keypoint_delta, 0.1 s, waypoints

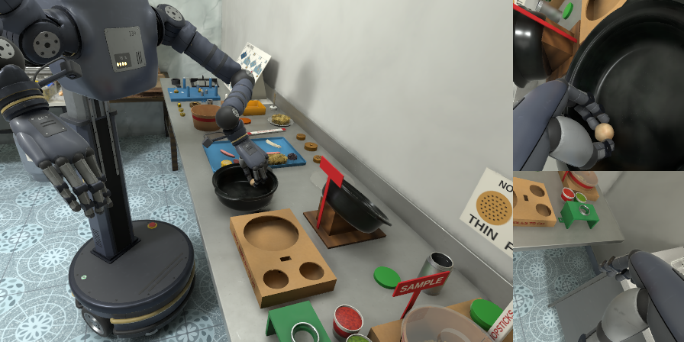R -270 318 430, 0 100 0, 88 0 -48, 96, tips 15 -12 123, 21 106 124, 4 106 125, -13 107 122, -28 104 102. L 37 552 863, 19 97 18, -70 0 72, 19, tips 16 -28 125, 23 -62 126, 6 -62 125, -10 -40 62, -21 -39 56. Base. Camera 582, 4 51 86, 100 -8 0

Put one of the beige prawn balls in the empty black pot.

R500500500 L499505501511500489491500509t500496499i500501499m500502499r500500500l501500501 B500500500
